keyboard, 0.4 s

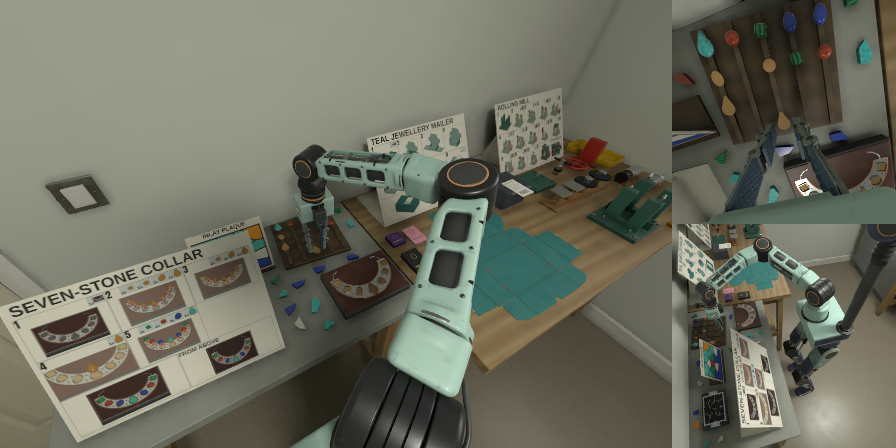R -59 644 602, 0 100 1, 91 0 42, 29. Base. Head -29 43. Camera 1557, 0 68 73, 100 0 0

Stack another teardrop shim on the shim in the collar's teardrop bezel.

> f13 s1
